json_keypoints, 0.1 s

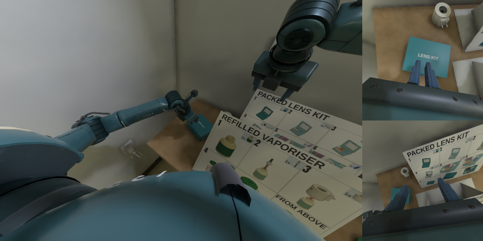R 488 -146 351, 43 -25 -87, -46 -89 2, 70. L 537 81 97, 42 -36 -83, -67 -74 -1, 12. Base. Head 17 49. Camera 104 23 579, 63 19 -75, 29 -96 0
{"right": {"points": [436.2, -116.1, 455.5, 508.7, -105.6, 350.3, 466.8, -185.4, 352.1]}, "left": {"points": [487.5, 124.6, 196.7, 526.6, 69.2, 96.4, 548.1, 92.9, 96.8]}, "base": [0.0, 0.0, 0.000], "head": [0.297, 0.854]}

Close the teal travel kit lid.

{"right": {"points": [436.5, -116.2, 455.9, 509.0, -105.7, 350.7, 467.1, -185.5, 352.5]}, "left": {"points": [460.2, 133.6, 228.7, 487.2, 65.0, 128.1, 532.6, 114.9, 128.9]}, "base": [0.2, 0.1, 0.000], "head": [0.296, 0.853]}
